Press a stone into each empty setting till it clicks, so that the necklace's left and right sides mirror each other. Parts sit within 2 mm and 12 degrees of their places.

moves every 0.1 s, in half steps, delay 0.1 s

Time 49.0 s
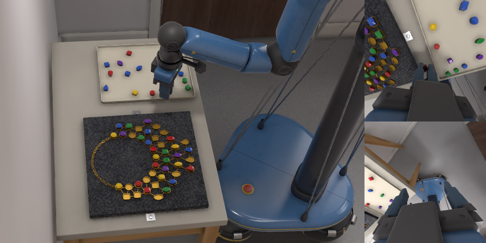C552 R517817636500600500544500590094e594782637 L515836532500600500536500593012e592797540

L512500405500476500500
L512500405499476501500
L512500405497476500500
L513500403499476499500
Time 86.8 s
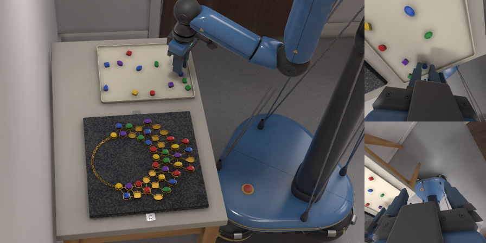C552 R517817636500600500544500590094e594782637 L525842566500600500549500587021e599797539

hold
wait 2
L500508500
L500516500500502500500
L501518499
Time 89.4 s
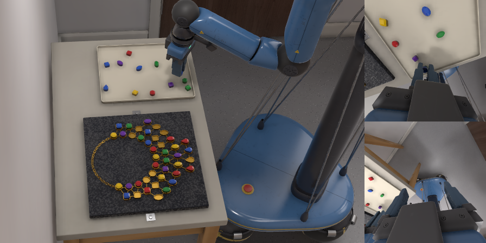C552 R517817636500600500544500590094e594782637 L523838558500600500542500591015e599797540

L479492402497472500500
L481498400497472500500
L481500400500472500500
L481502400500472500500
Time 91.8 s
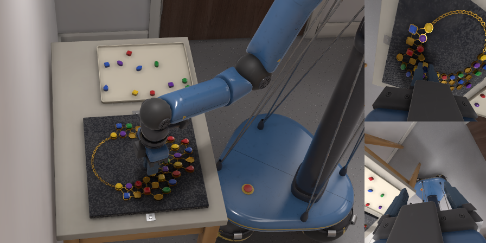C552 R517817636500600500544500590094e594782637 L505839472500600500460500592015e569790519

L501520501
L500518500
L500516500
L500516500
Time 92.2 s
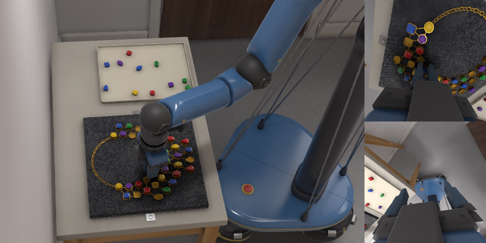C552 R517817636500600500544500590094e594782637 L505843472500600500460500592015e569790520

L500522500
L501532501
L501534501
hold
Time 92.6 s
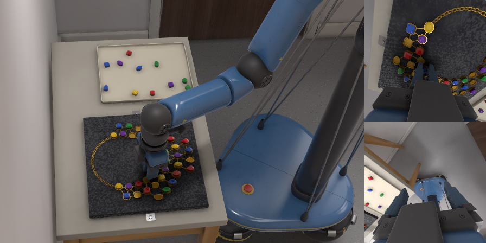C552 R518817636500600500544500590094e594782637 L505844472499600499460500592015e569790520

hold
hold
L500514500
L501500499500498500510
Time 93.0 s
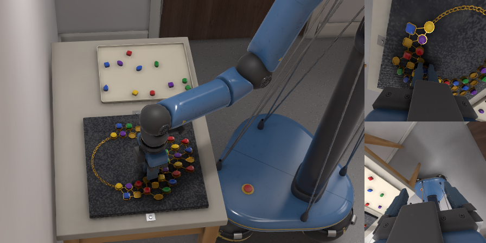C552 R518817636500600500544500590094e594782637 L505844472500600500460500592015e569790519

L501498499500498500503
L500498500500500500500
hold
hold
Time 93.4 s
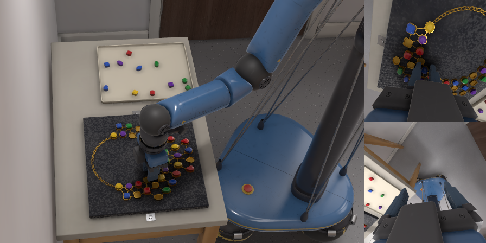C552 R517817636500600500544500590094e593782637 L505844472500600500460500592025e569790520

hold
hold
hold
hold
L500490500
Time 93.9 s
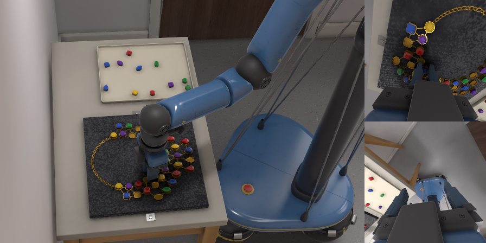C552 R517817636500600500544500590094e594782637 L505844472500600500460500592018e569790520

L500480500
L500484500
hold
hold
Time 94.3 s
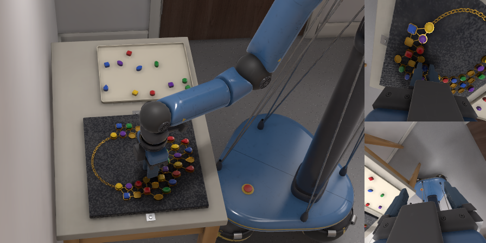C552 R517817636500600500544500590094e594782637 L505842472500600500460500592018e569790520

L500500500500500500488
hold
hold
hold
L500502500
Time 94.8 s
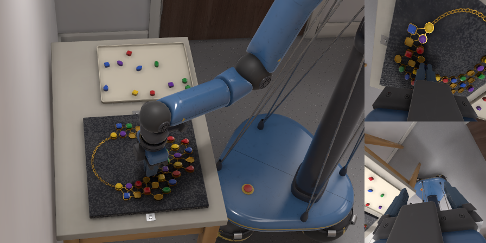C552 R517817636500600500544500590094e594782637 L505842472500600500460500592002e569790520

L500514500
L500526500
L501536501
L501546501
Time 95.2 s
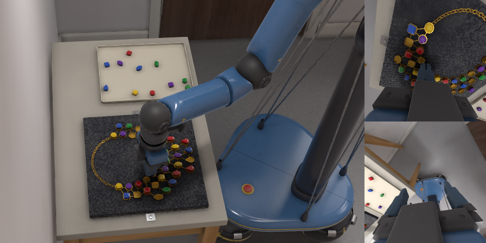C552 R518817636500600500544500590094e594782637 L505842472499600499460500592002e569790519

L501546501
hold
hold
hold
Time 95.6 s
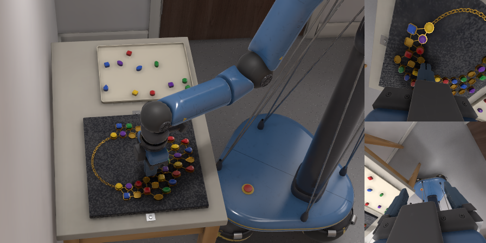C552 R518817636500600500544501590094e594782637 L505842472499600499460501592002e568790519

L501522501
L501500501
L501486501
L500476503
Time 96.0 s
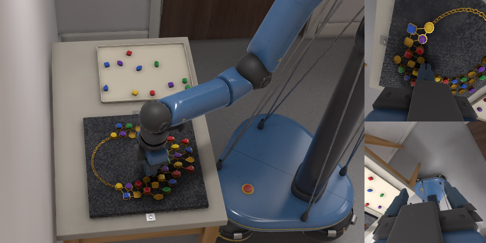C552 R517817636500600500544500590094e594782637 L505842472500600500460500592002e569790520

L503476517499508501500
L504484534500518500517
L503494552500526500500
L498496567500534500500
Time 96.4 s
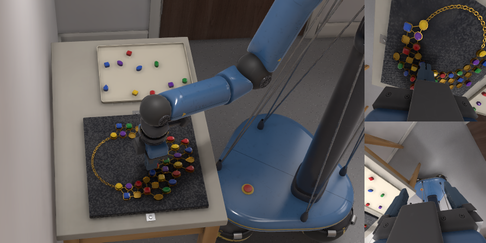C552 R518817636500600500544500590094e594782637 L506838477500600500468500595002e571791523

L498500575500538500500
L500500576500540500500
L503500579501542499500
L503498579503540500500
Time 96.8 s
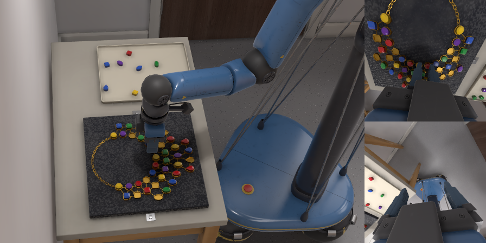C552 R517817636500600500544500590094e594782637 L506838493500600499498501600019e576794530

L503500579501540501500
L500500579500540500500
L500500579500540500500
L500502579500540500500
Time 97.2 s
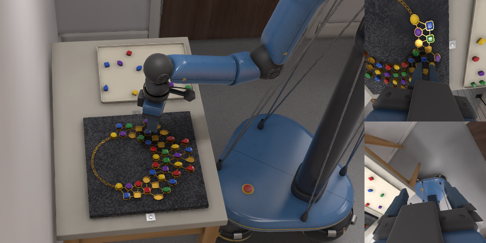C552 R517817636500600500544500590094e594782637 L506838511500600499528501596019e581795536

L501500578501542499500
L503500579503542500500
L503500579501540501500
L500500579500540500500
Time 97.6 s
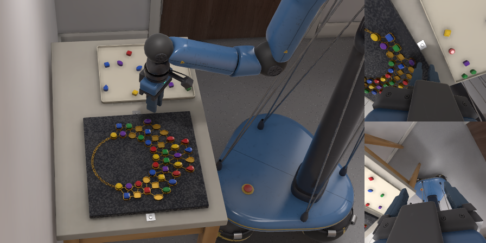C552 R517817636500600500544500590094e594782637 L507838529500600500557500582019e584796539

L500500579501540499500
L501500578503540500500
L501500578501540501500
L500500579500540500500
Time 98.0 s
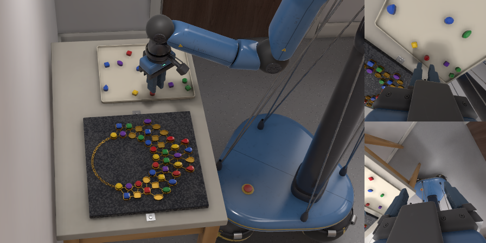C552 R517817636500600500544500590094e594782637 L507838546500600500580500561019e585796541

L500504579500540500500
L501508578501540499500
L503512573503538500500
L501514566501534501500
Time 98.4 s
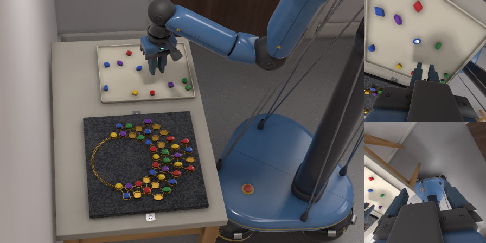C552 R517817636500600500544500590094e594782637 L507839564500600499594500533019e583796544

L500514550500526500500
L500510533500516500500
L499506516503508500500
L502504504
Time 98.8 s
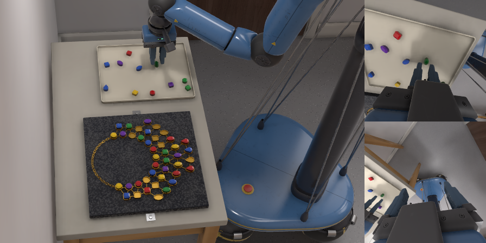C552 R517817636500600500544500590094e594782637 L507842574500600499599500516019e581795546

L501502499500500500500
hold
hold
hold
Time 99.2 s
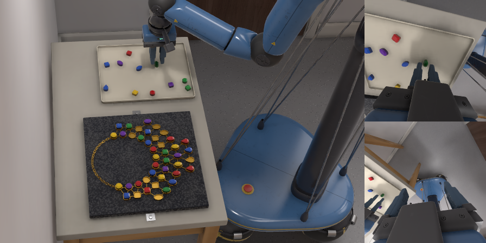C552 R517817636500600500544500590094e594782637 L507842574500600500599500516019e581795546

hold
L500508500500498500500
L500516500500496500500
L500516500
L500514500
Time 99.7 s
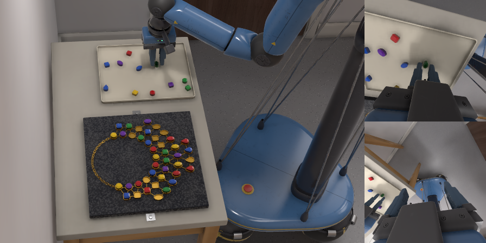C552 R517817636500600500544500590094e594782637 L507845574500600500598500518019e582795546

L501510499
hold
L500502500
L501500501500500500481
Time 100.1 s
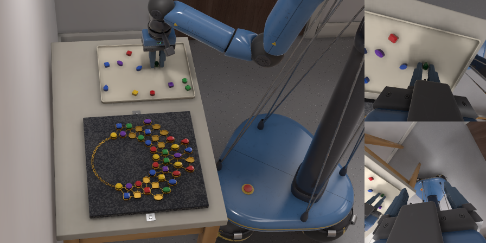C552 R517817636500600500544500590094e594782637 L507847574500600500598500518019e582795546

hold
L500500500
hold
hold
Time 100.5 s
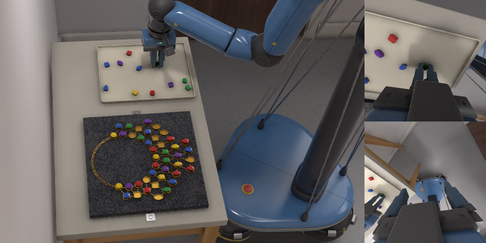C552 R517817636500600500544500590094e594782637 L507847574500600500598500518013e582795546

hold
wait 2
L500486500
L500472497500498500500
L501464487500490500500
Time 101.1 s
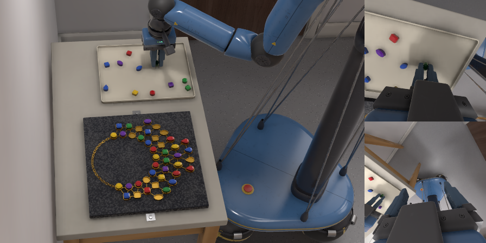C552 R517817636500600500544500590094e594782637 L507844573500600500598500518012e582795546

L502464474500482500500
L503468459500470500500
L502476445500460500500
L503486438500456500500
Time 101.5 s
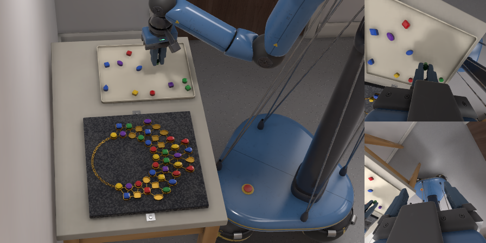C552 R517817636500600500544500590094e594782637 L507837565500600500592500539012e583796544

L503492435500454500500
L503496435500454500500
L505500436499454499500
L502500436499454499500
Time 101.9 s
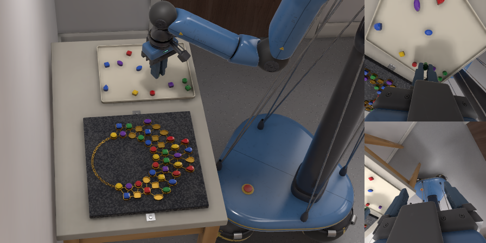C552 R517817636500600500544500590094e594782637 L508836550500600501572500569012e585796542

L502500436499454501500
L503500435499454501500
L503498435499454499500
L502498436499454499500
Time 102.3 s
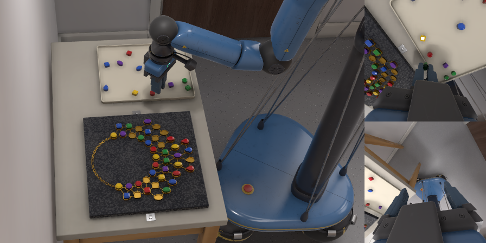C552 R517817636500600500544500590094e594782637 L509836536500600500544500590012e586796540

L502500436500454500500
L503502435500454500500
L505504436500454500500
L504506440497456500500
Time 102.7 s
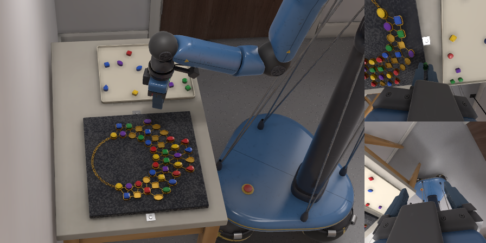C552 R517817636500600500544500590094e594782637 L509836522500600501509499600012e585796538

L501506446497462500500
L500506459500472500500
L502506474500480500500
L501504487
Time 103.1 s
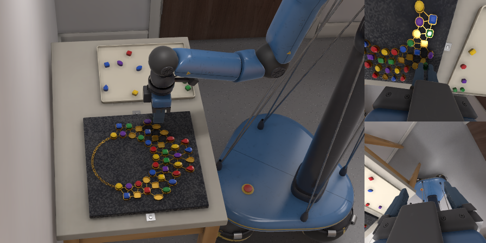C552 R517817636500600500544500590094e594782637 L509838512500600500486500599012e584796536

L501502496
L500500500500500500500
hold
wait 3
L501510501
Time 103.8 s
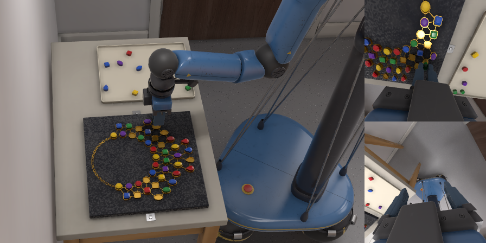C552 R517817636500600500544500590094e594782637 L509838512500600500485500599012e584796536

L501520501
L500522500
L500518500
L500516500
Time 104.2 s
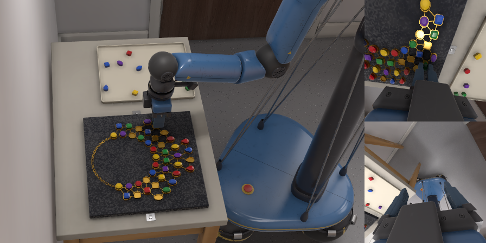C552 R517817636500600500544500590094e594782637 L509842512500600500485500599012e584796536

L500516500
L500520500
L500530500
L500530500
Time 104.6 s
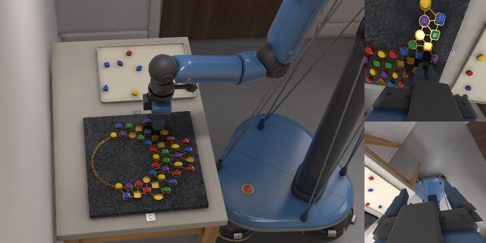C552 R518817636500600500544500590094e594782637 L509844512499600500485500599013e585796536

hold
hold
hold
L500512500
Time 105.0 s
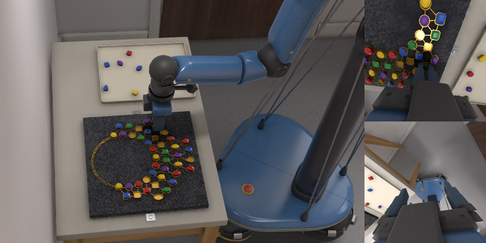C552 R518817636500600500544500590094e594782637 L509844512499600500485500599012e585796537

L500500500501500499510
L500498500501500499505
hold
hold
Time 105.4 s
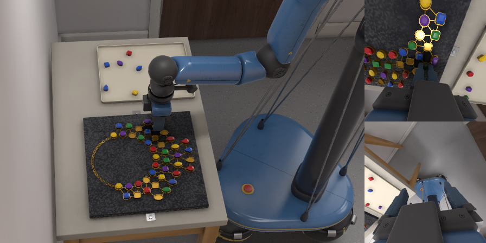C552 R517817635500600500544500590094e593782637 L509844512500600500485500599022e585796537

hold
hold
L500498500
L500490500
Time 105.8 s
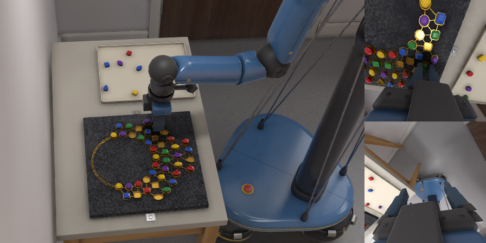C552 R517817636500600500544500590094e594782637 L509844512500600500485500599017e585796537

L497480503
L492476517500506500500
L484480535500514500500
L471484555500522500500
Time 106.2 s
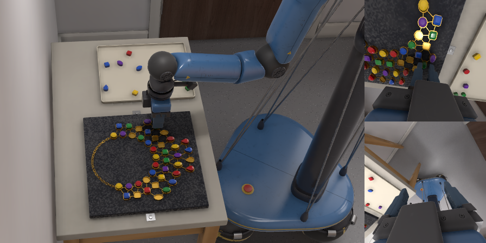C552 R517817636500600500544500590094e594782637 L508840515500600500488500599017e583796537

L463486572500528500500
L459492579500532500500
L458498584500534500500
L456498585500534500500
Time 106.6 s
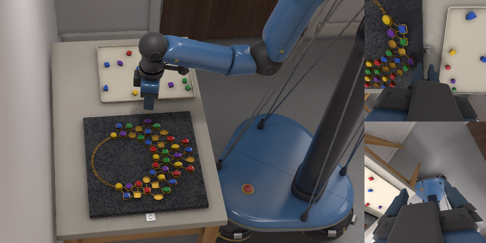C552 R517817636500600500544500590094e594782637 L500838530500600500510500599017e577795539

L456498585500532500500
L458500584501532501500
L458500584503534500500
L458502584503534500500
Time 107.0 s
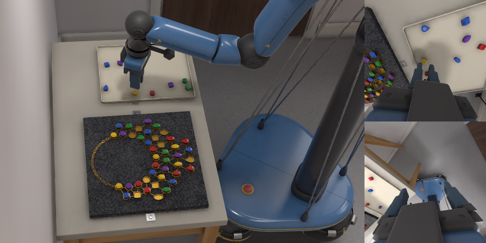C552 R517817636500600500544500590094e594782637 L491838549500600500535500594017e568792544

L456506582501532501500
L459512579500530500500
L463516572500528500500
L472514553501522501500
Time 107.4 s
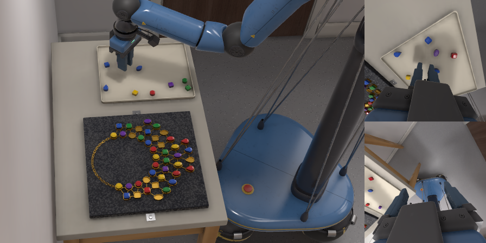C552 R517817636500600500544500590094e594782637 L481840567501600500557500582017e557787550

L483510533501514501500
L493506516
hold
L500500500
